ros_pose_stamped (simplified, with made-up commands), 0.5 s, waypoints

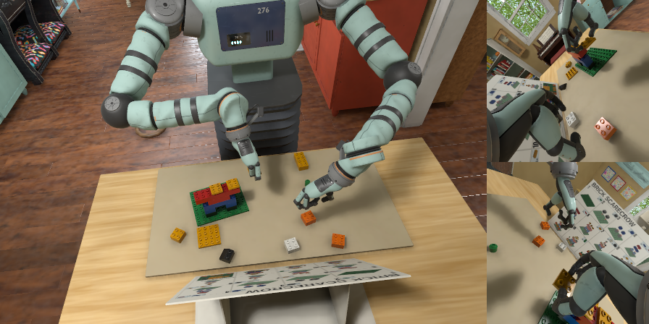R 398 -43 914, -9 6 -99, 98 19 -8, 16, tips 14 20 91, 14 60 91, 5 38 54. L 518 99 895, 0 0 -100, -21 98 0, 28, tips 13 -11 90, 13 -67 91, 5 -37 62. Base. Camera 965 -72 1594, -67 0 -75, 9 99 -8
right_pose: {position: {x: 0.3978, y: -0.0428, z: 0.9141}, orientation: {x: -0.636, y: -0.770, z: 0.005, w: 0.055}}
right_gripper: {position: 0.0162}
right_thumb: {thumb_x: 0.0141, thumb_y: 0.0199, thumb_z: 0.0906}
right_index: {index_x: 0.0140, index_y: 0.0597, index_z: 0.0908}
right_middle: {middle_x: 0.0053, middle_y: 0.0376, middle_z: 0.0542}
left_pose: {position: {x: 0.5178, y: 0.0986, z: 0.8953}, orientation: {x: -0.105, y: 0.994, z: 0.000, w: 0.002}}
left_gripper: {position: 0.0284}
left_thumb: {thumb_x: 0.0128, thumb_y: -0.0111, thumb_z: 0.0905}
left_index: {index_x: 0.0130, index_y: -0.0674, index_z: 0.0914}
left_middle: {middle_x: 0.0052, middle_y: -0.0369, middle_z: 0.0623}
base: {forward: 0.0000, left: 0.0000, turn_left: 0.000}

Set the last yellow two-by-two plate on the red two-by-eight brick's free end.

right_pose: {position: {x: 0.4276, y: -0.1585, z: 0.9217}, orientation: {x: -0.626, y: -0.776, z: 0.008, w: 0.077}}
right_gripper: {position: 0.0008}
right_thumb: {thumb_x: 0.0145, thumb_y: 0.0237, thumb_z: 0.0894}
right_index: {index_x: 0.0149, index_y: 0.0570, index_z: 0.0900}
right_middle: {middle_x: 0.0053, middle_y: 0.0377, middle_z: 0.0536}
left_pose: {position: {x: 0.5175, y: 0.0983, z: 0.8953}, orientation: {x: -0.105, y: 0.994, z: 0.000, w: 0.002}}
left_gripper: {position: 0.0282}
left_thumb: {thumb_x: 0.0125, thumb_y: -0.0119, thumb_z: 0.0904}
left_index: {index_x: 0.0130, index_y: -0.0671, index_z: 0.0914}
left_middle: {middle_x: 0.0052, middle_y: -0.0369, middle_z: 0.0624}
base: {forward: 0.0001, left: -0.0001, turn_left: 0.000}
